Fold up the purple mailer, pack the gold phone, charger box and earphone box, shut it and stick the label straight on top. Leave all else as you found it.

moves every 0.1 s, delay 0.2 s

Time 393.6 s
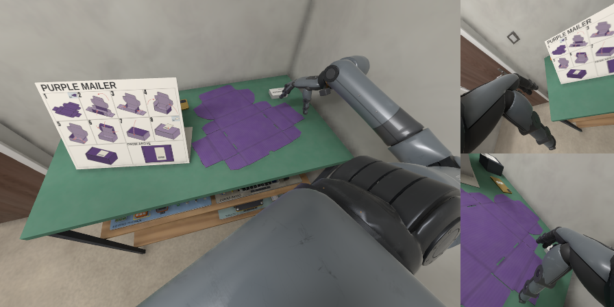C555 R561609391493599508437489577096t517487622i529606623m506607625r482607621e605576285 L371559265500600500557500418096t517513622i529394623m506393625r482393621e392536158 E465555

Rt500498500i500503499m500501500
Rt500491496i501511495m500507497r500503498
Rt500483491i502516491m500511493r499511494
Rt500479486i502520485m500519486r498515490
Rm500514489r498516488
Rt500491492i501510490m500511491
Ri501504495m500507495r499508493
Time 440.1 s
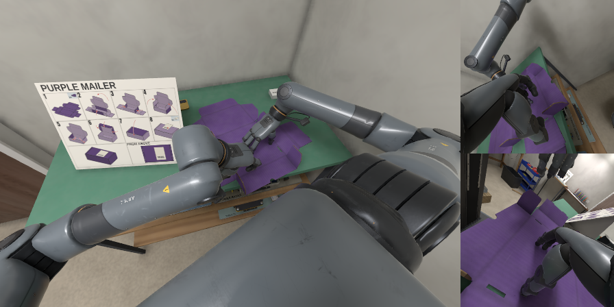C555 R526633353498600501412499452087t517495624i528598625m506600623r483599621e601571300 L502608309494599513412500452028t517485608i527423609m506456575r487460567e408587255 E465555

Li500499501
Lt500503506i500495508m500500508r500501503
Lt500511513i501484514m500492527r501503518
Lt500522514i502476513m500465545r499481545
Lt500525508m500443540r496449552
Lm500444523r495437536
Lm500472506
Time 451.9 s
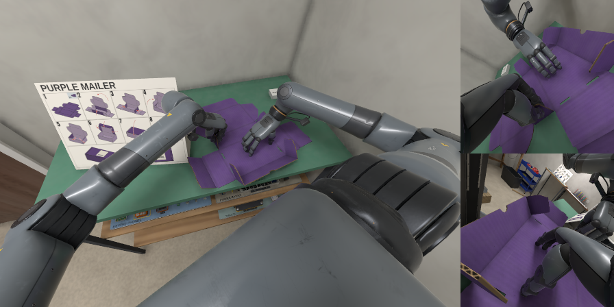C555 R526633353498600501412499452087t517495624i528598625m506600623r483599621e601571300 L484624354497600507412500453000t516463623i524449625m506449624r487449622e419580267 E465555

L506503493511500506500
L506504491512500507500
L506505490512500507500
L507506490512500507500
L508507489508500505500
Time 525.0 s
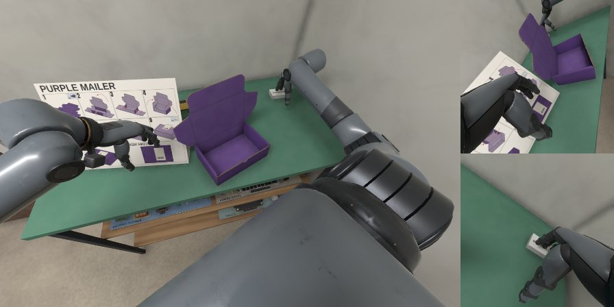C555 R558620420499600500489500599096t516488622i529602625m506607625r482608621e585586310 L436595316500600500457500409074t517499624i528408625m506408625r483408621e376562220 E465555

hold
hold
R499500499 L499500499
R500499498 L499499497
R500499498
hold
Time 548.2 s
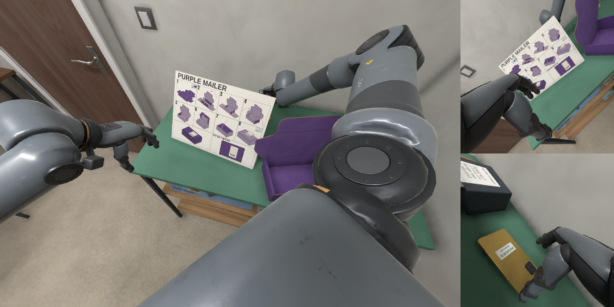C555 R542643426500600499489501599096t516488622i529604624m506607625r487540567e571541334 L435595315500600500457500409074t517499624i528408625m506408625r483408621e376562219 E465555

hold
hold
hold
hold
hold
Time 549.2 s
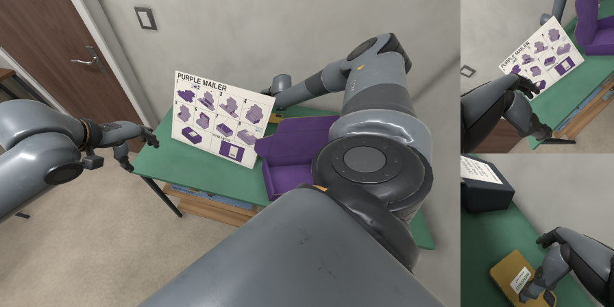C555 R540646426500600500489500599096t516488622i529604624m506607625r487540567e569544335 L435595315500600500457500409074t517499624i528408625m506408625r483408621e376562219 E465555

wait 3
R507501488500506500500
R513502477500512500500
R514505477501514500500
R510509483501512500500
R505512491500507500500
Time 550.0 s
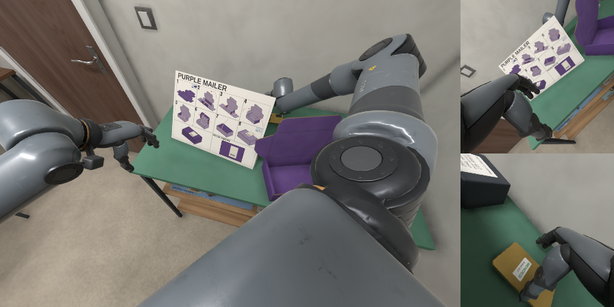C555 R544646420500600500500500600096t516488622i529604624m506607625r487540567e574543332 L435595315500600500457500410074t517499624i528408625m506408625r483408621e376562219 E465555

R501511497
R499507500
hold
hold
hold
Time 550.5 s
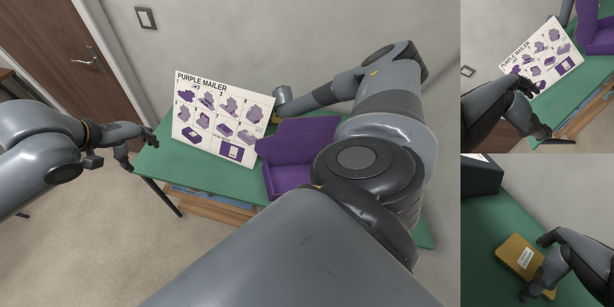C555 R546651417500600500509500600096t516488622i529604624m506607625r487540567e576545330 L435595315500600500457500410074t517499624i528408625m506408625r483408621e376562219 E465555

hold
hold
hold
R500501500
R500502499
R500503499
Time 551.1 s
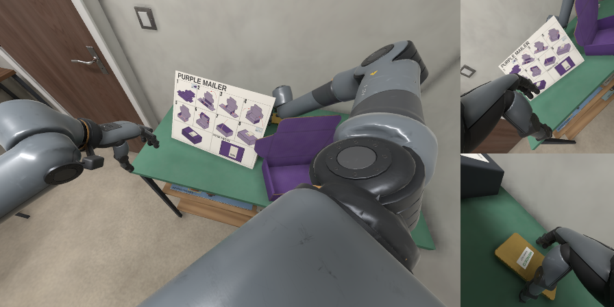C555 R546651417500600500509500600096t516488622i529604624m506607625r487540567e576545331 L435595315500600500457500410074t517499624i528408625m506408625r483408621e376562219 E465555

R500503500
hold
R500502500
hold
hold
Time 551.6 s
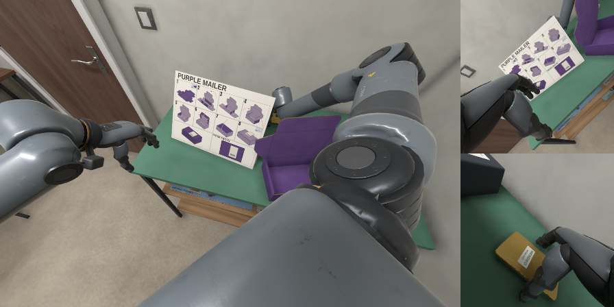C555 R546652417500600500509500600096t516488622i529604624m506607625r487540567e576546331 L435595315500600500457500410074t517499624i528408625m506408625r483408621e376562219 E465555

hold
R500501500
R500502500
R500502500
R500503499m500501500
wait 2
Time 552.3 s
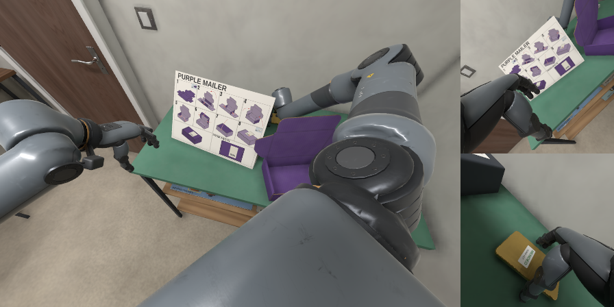C555 R546653417500600500509500600096t516488622i529604624m506607625r487540567e576547331 L435595315500600500457500410074t517499624i528408625m506408625r483408621e376562219 E465555

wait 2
Rt500512502i499495501m500494500
Rt500517502i499489501m500489500
Rt500517501i499490500m500488500
Rt500512500i499492499m500487500
Rt500505500i499492499m500487500
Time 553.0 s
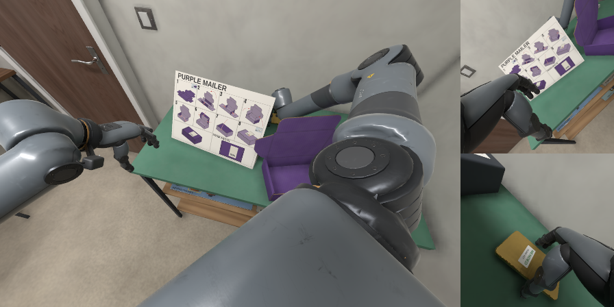C555 R546653417500600501509499600089t516496624i528599626m506604624r487540567e576547331 L435595315500600500457500410074t517499624i528408625m506408625r483408621e376562219 E465555

R500503500t500505500i500501500m500499500
Rt501509501i500499501m500501501r500500499
Rt501516500i500498501m500502501r500500497
Rt501516500i500495501m500500501
Ri500493500m500498500r500500497
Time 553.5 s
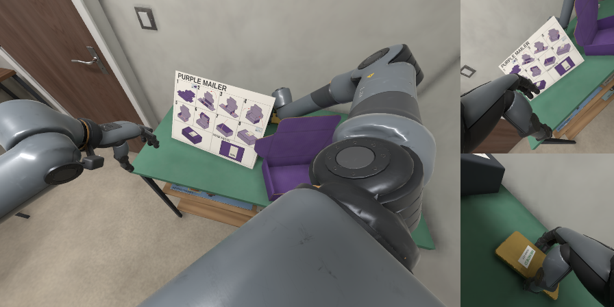C555 R546653417500600500509500600073t516504623i528593625m506592624r487540567e576547332 L435595315500600500457500410074t517499624i528408625m506408625r483408621e376562219 E465555

Ri499492500m500497500r500500497
Rm500497500r500500497
Rm500497500r500500497
R507504505500497500500
R520503513500491500500r500500497
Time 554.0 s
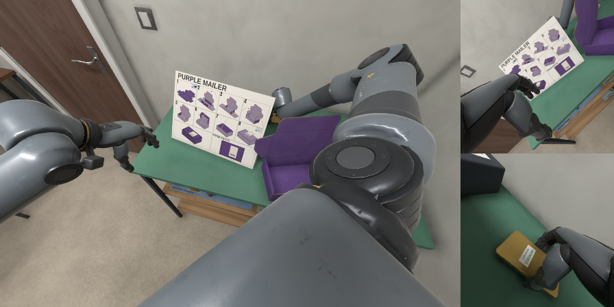C555 R546653417500600500509500600069t516507624i528593625m506592624r487540562e576547332 L435595315500600500457500410074t517499624i528408625m506408625r483408621e376562219 E465555

R532503517500486500500
R538503515500484500500
R541503507500485500500r500501498
R541503498500485499500 L501500501
R539503489500484499500 L501500501
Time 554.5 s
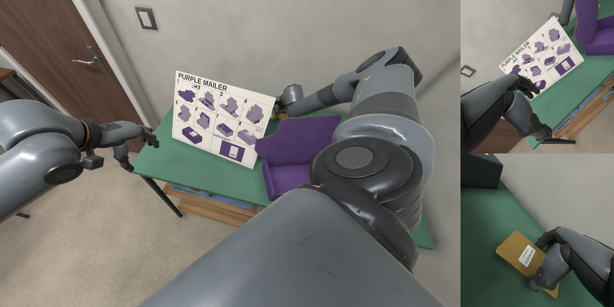C555 R556653423500600500492500600069t517507624i528593625m506592624r487540558e576548331 L435595315500600500457500410074t517499624i528408625m506408625r483408621e376562219 E465555

R536503482499484500500i499492501r500502499
R534503477499485500500
R529503473499485500500
R527503471499484500500
R526503470499484500500
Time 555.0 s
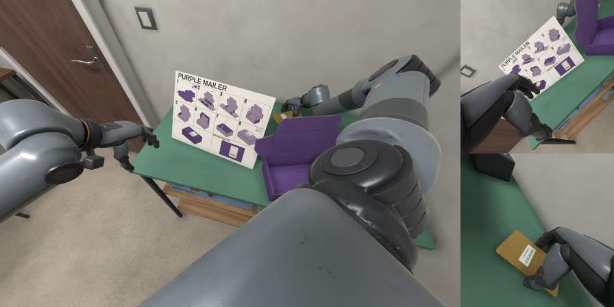C555 R575653417500600500464500593069t516508624i528594625m506594624r486543556e583550326 L436595315500600500457500410074t517499624i528408625m506408625r483408621e376562219 E465555

R526503470499484500500 L500500500
R526503471499484500500
R527503471499485500500
R527504470499485499500i499490501m500494501
R527503470499484499500
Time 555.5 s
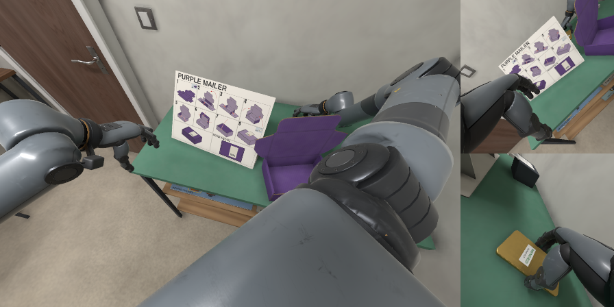C555 R588653402500600501439499579069t516509624i528595625m506594624r486543556e590548320 L436595315500600500457500410074t517499624i528408625m506408625r483408621e376562219 E465555

R527503469498484500500
R527503469498485500500
R526504470499484499500
R526503470499484499500
R526503470498484500500
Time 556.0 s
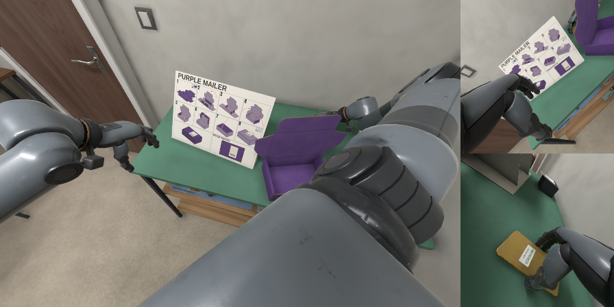C555 R601653387500600501420499559069t516509624i528594625m506594625r486543556e593548316 L435595315500600500457500410074t517499624i528408625m506408625r483408621e376562219 E465555

R526503470498484500500
R525503470498484499500t503511500m500495500
R524504469499486499500
R523503467499489499500
R520503465498493499500t502509500m500496500
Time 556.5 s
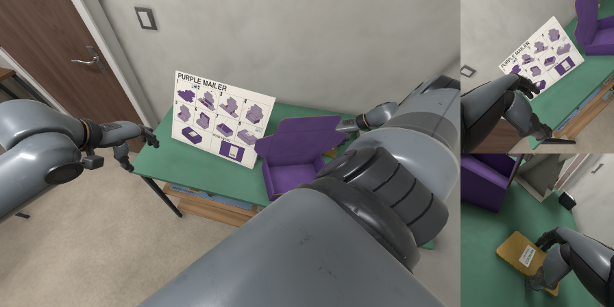C555 R614653373500600501406499534068t516509624i528594625m506594625r486543556e595552313 L435595315500600500457500410074t517499624i528408625m506408625r483408621e376562219 E465555

R517503463
R512503461
R507503460
R502503460
R498503460
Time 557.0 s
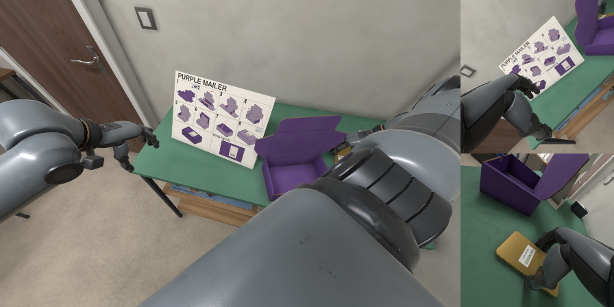C555 R624653355500600501403500524068t516508624i528593625m506593624r486543556e598548309 L435595315500600500457500410074t517499624i528408625m506408625r483408621e376562219 E465555

R495503460
R493502460i499492501m500497500r500500501
R492503460
R492503460t502506500i499495500m500499500r500499502
R492502460
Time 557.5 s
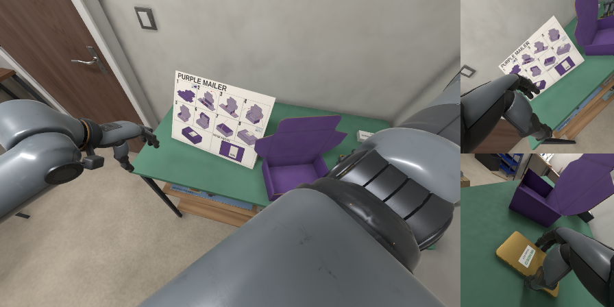C555 R623653335500600501403500524068t516508624i528593625m506593624r486543556e599537307 L435595315500600500457500410074t517499624i528408625m506408625r483408621e376562219 E465555

R492502460r500499503
R492502461
R491502461
R491502460
R492502461
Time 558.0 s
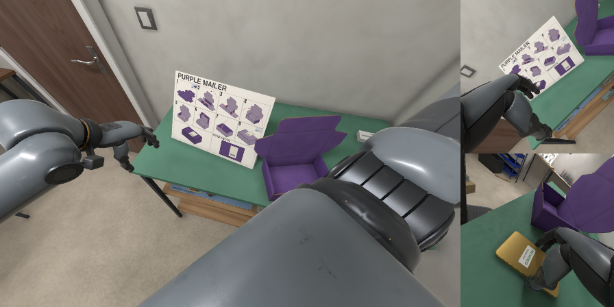C555 R618653315501600501403500524069t516507624i528593625m506593624r487542559e598530305 L435595315500600500457500410074t517499624i528408625m506408625r483408621e376562219 E465555

R493502463
R493502466499499501500
R494502472
R495502480
R497502487
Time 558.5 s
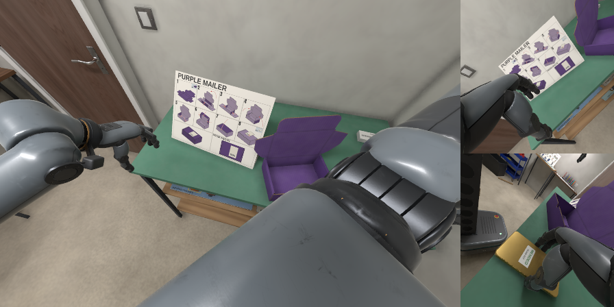C555 R614653296500600501403500524069t516507624i528593625m506593624r487542560e598528304 L436595315500600500457500410074t517499624i528408625m506408625r483408621e376562219 E465555

hold
hold
R499502499
hold
R499502496
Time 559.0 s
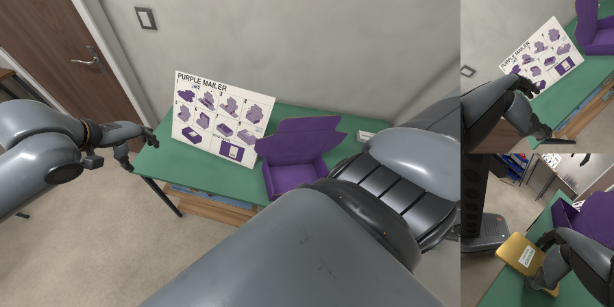C555 R613653291500600500403500524069t517507624i528593625m506593624r487542560e599528304 L435595315500600500457500410074t517499624i528408625m506408625r483408621e376562219 E465555

R497502491
R496502486
R496502484
R497502487
R498502493
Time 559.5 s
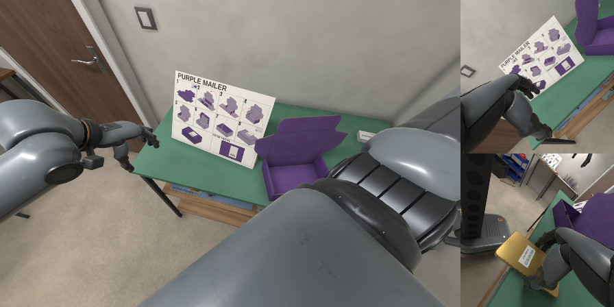C555 R612653287500600501403500524069t517507624i528593625m506593624r487542560e599528304 L435595315500600500457500409074t517499624i528408625m506408625r483408621e376562219 E465555

hold
hold
R499500499t501505500i500496501m500499500 L513502499500505500500
R499498499t500502500i500499500m500499500 L527503497500510500500
R500498500t500499500i500501500m500501500 L533504497500512500500
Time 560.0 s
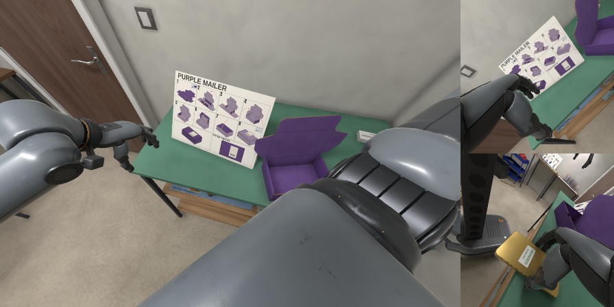C555 R612653285500600500403500524069t517507624i528593625m506593624r487542560e599529303 L436595315500600500457500410074t517499624i528408625m506408625r483408621e376562219 E465555

Rt500498500i500502500m500502500 L533505498500511500500
Rt500497500i500503500m500503500 L532504498500511500500
R500497500t500496500i500503500m500503500 L532504497500512500500
R500482500t500489500i501506500m500507500r500499503 L532504497500512500500
R500466500i500504500m500505500r500499505 L532504497500512500500
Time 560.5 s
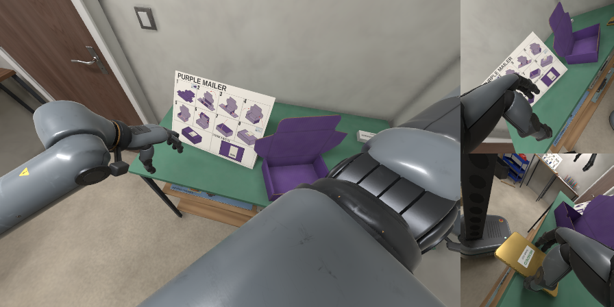C555 R611652284500600500403500524073t517506624i528595625m506595624r487542560e599528303 L453597314500600500439500421074t517499624i528408625m506408625r483408621e379565228 E465555

R500458500i500501500m500502500r500499505 L531504497500511500500
R499457500r500499504 L531505497500511499500
R499457500 L532504497500512499500
R500461500 L530504497500511500500
R501476500 L518502498500507500500
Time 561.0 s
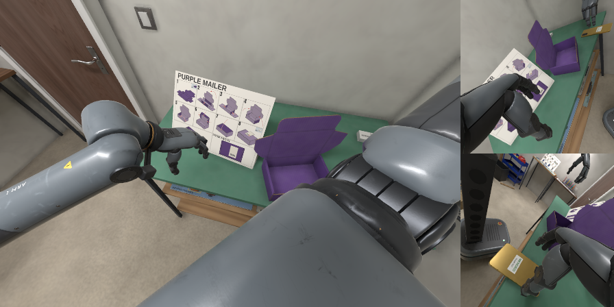C555 R611633285500600500403500523087t517495624i528598625m506599624r487540566e593515303 L470600312500600500423500436074t517499624i528408625m506408625r483408621e384567239 E465555

R500492500 L507501499
L501500500
hold
hold
hold
hold
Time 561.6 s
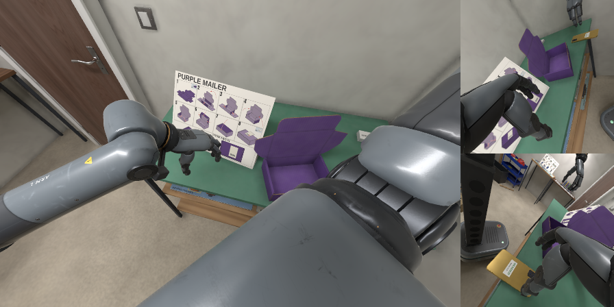C555 R611625285500600500403500523087t517495624i528598625m506599624r487540566e587507302 L477601311500600500418500443074t517499624i528408625m506408625r483408621e387568244 E465555

B500500499
R500500501 L501500500 B500500497
B500500495
R499500501 L502500501 B500500494
R499500502 L502500501500501500500 B500500493
R498500503500499500500 L502500500 B501500492
R497499504 L501500500 B501500491
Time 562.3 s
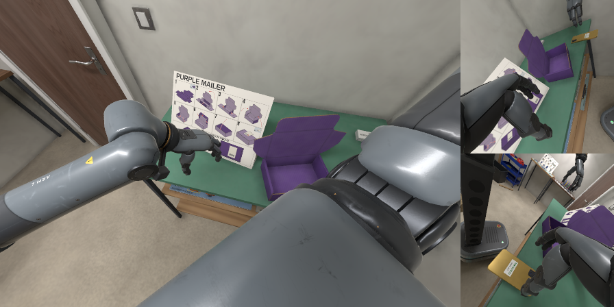C555 R611625285500600500403500523087t517495624i528598625m506599624r487540566e587507302 L477601312500600500418500443074t517499624i528408625m506408625r483408621e387568244 E465555

R496499505500499500500 L501500501 B500500491
R496500506500498500500 L501500501 B500500490
R496501507500498500500 L502499500500501500500 B501500488
R496500507500498500500 L502499500 B501500486
R495500508500498500500 L502500501 B500500486
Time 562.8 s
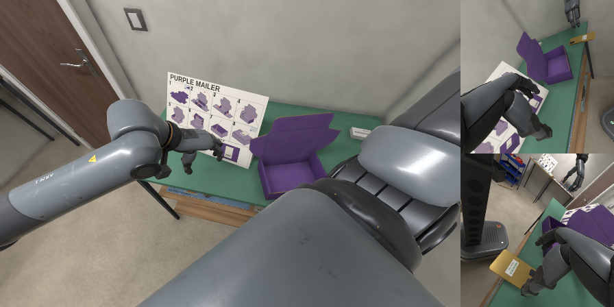C555 R610625287500600500402500521087t517495624i528598625m506599624r487540566e586506302 L478601312500600500417500444074t517499624i528408625m506408625r483408621e388568245 E465555

R494500509500497500500 B500500485
R494500509500497500500 B501500484
R494500509500497500500 L501500499500501500500 B501500483
R492500511500497500500 L502500500 B501500483
R492500512500497500500 B501500482
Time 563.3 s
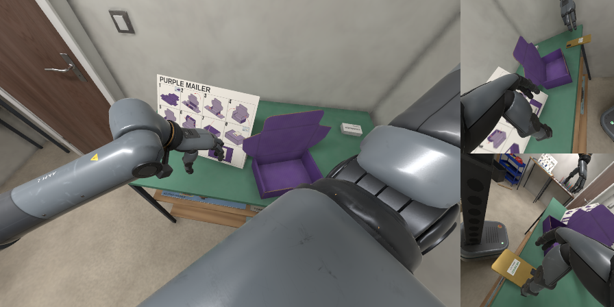C555 R607625292500600500401500517087t517495624i528598625m506599624r487540566e584504302 L479601312500600500417500444074t517499624i528408625m506408625r483408621e388568246 E465555

R492500512500497500500 L501500501 B501500480
R491500511500497500500 L502500500 B501500479
R490500512501496500500 L502499500500501500500 B501500479
R490500513501496500500 B501500479
R489500514500496500500 L500500500 B501500478
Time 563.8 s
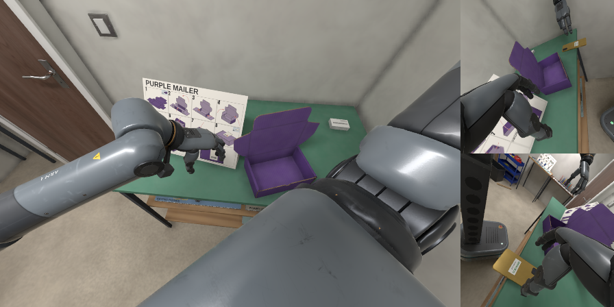C555 R602625298500600500401500511087t517495624i528598625m506599624r487540566e582502302 L480601312500600500416500445074t517499624i528408625m506408625r483408621e389568247 E465555

R488500513500496500500 L501500500 B501500477
R488499514500495500500 B501500476
R487499514500495501500 L501500500 B501500476
R487500514500496501500 B501500476
R486500514500496500500 B501500476
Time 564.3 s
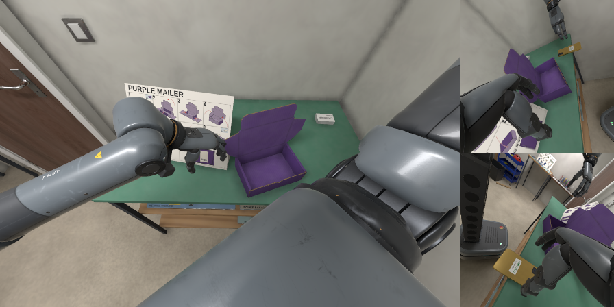C555 R596625305501600500400501503087t517495624i528598625m506599624r487540566e580500301 L480600312500600500416500446074t517499624i528408625m506408625r483408621e389568247 E465555

R486500514500495500500 L500500500 B501500475
R485500514500495500500 B501500475
R485500513500495500500 L501500500500501500500 B501500475
R485500513501495500500 B501500475
R484500514501495500500 B501500474
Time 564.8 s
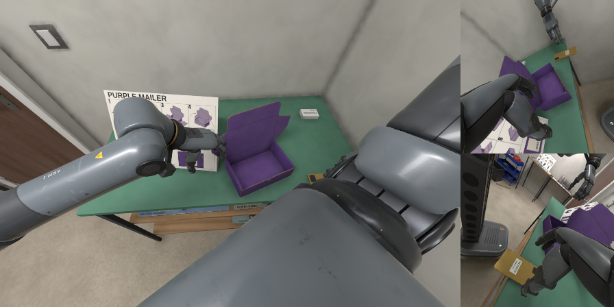C555 R589625312500600500400500494087t517495624i528598625m506599624r487540566e579498301 L480601312500600500416500446074t517499624i528408625m506408625r483408621e389568247 E465555

R483500514500495500500 B501500474
R483500513500495500500 B501500475
R483500512500495501500 B501500475
R483499512500495501500 B501500475
R483500512500495500500 B501500475
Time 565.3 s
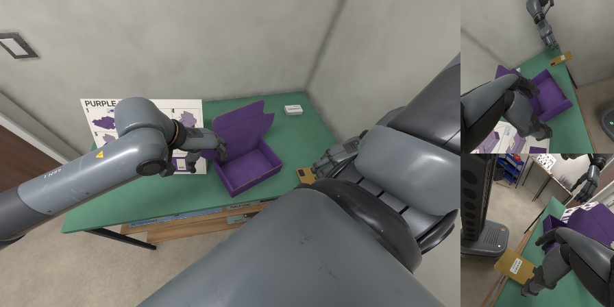C555 R580625319501600500401501484087t517495624i528598625m506599624r487540566e577498302 L481601312500600500416500446074t517499624i528408625m506408625r483408621e390568248 E465555

R483500512500496500500 B501500476
R483500511500496500500 L499500500 B501500476
R483500511500495500500 B501500476
R483500510500495500500 B501500477
R483500510501495501500 L499500500500499500500 B501500478
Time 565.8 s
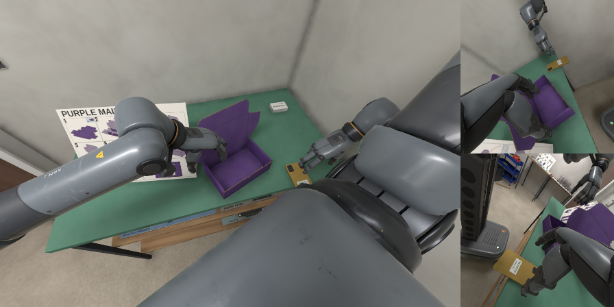C555 R571625326500600500403500475087t517495624i528598625m506599624r487540566e577498303 L481601312500600500416500446074t517499624i528408625m506408625r483408621e389568248 E465555

R483500509501496501500 B501500478
R483500508500496500500 L499500499 B501500478
R484500508500496500500 B501500479
R484499508500496500500 L499500500 B501500480
R484499507500496500500 L498500500 B501500481
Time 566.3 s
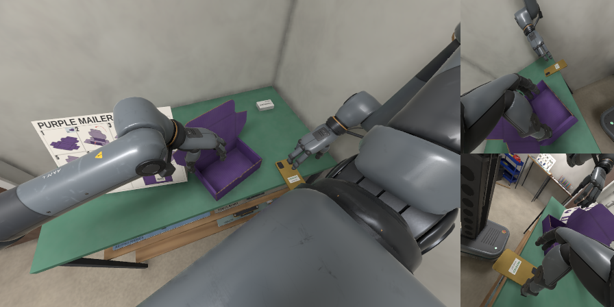C555 R562625331500600500406500467087t517495624i528598625m506599624r487540566e577499304 L480601312500600500416500446074t517499624i528408625m506408625r483408621e389568247 E465555

R484500507500496500500 B501500482
R484500507500496501500 L499499499500499500500 B501500483
R485500506500496501500 L499499499 B501500483
R487500505500496500500 L499500499 B501500484
R487500505500497500500 L499500499 B501500485
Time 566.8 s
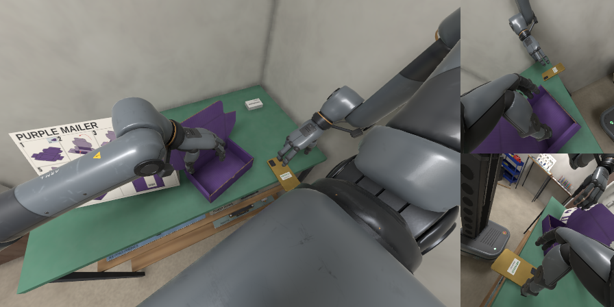C555 R553625335500600500408500460087t517495624i528598625m506599624r487540566e577501306 L480601312500600500416500445074t517499624i528408625m506408625r483408621e389568247 E465555

R487499504500497500500 L498500499 B500500487
R488499504500497500500 B500500488
R489500504500497500500 L498500499500499500500 B500500489
R490500503 B501500490
R491500503500498500500 L499500500 B501500491
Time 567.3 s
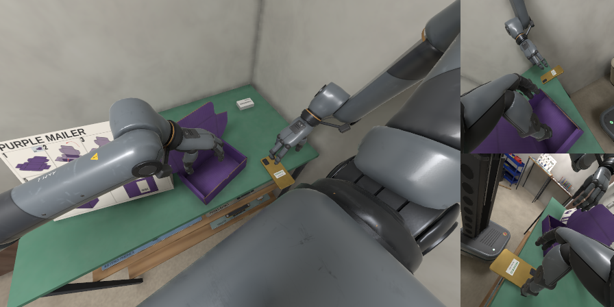C555 R546625337500600500411500454087t517495624i528598625m506599624r487540566e577502308 L479601312500600500416500445074t517499624i528408625m506408625r483408621e388568246 E465555

R492500503 L498500500 B500500492
R493500502500498500500 B500500493
R494500501 L499500499500499500500 B500500494
R494500501501498500500 L498500499 B500500495
R495500501 L497500499
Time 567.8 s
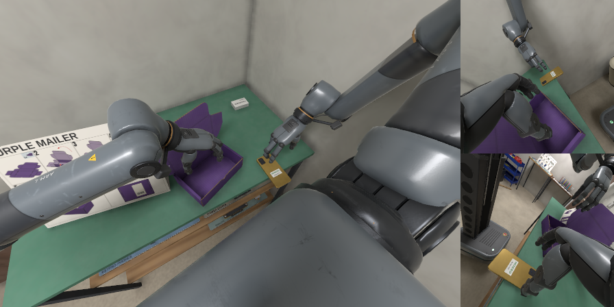C555 R542625338500600499413500451087t517495624i528598625m506599624r487540566e577504309 L478601312500600500417500444074t517499624i528408625m506408625r483408621e388568245 E465555

R495499501 B500500498
R496499501 L498500499500499500500
R498500501500499501500 L498500499
R498500501 L498500499
R499500500
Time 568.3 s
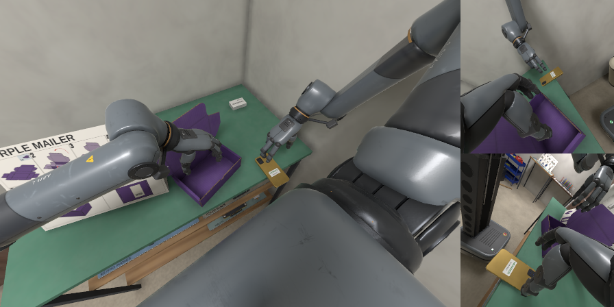C555 R539625339501600500414501449087t517495624i528598625m506599624r487540566e577504310 L477601312500600500418500443074t517499624i528408625m506408625r483408621e388568244 E465555

R499500500
hold
hold
hold
R499500502
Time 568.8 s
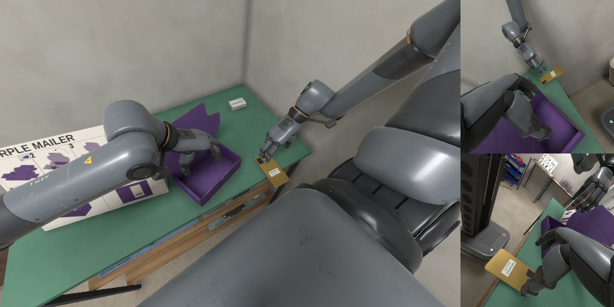C555 R538625339500600500414500448087t517495624i528598625m506599624r487540566e577505310 L476601311500600500418500443074t517499624i528408625m506408625r483408621e387568244 E465555

R497500510503502501500
R493499524508506502500
R488497540513509504500
R484493555517513506500
R483488569520518507500
R484481581522522508500
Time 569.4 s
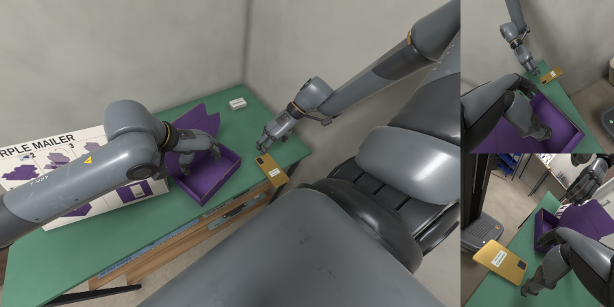C555 R535624350497599511411502455087t517495624i528598625m506599624r487540566e580507310 L476601311500600500418500443074t517499624i528408625m506408625r483408621e387568244 E465555

R487473588523527509500
R491468590521531511500
R497465589518534512500
R502466583513536512500
R506470574508537513500
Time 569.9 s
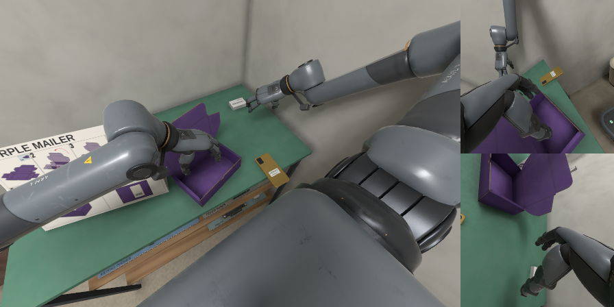C555 R528612393496587548400497498087t517495624i528598625m506599624r487540566e590520310 L476601311500600500418500443074t517499624i528408625m506408625r483408621e387568244 E465555

R504477563502536514500e498548517
R501487550495534514500e492548519
R495497535489530513500e484544521
R487504521485525512500e479540521
R477509509482520511500e475534520
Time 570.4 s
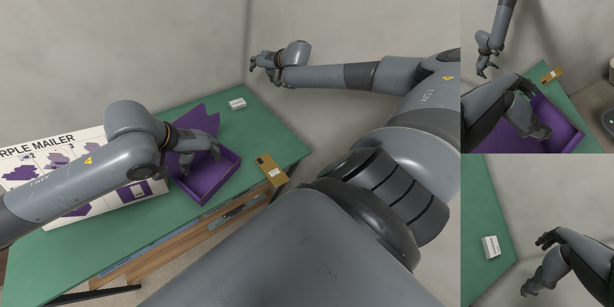C555 R531599429511584553423474558087t517495624i528598625m506599624r487540566e591544318 L476601311500600500418500443074t517499624i528408625m506408625r483408621e387568244 E465555

R470511500481515510500e473527519
R467509494481510508500e473520516
R467508489483506506500e475516514
R470505488485504505500e478512511
R476503489488502504500
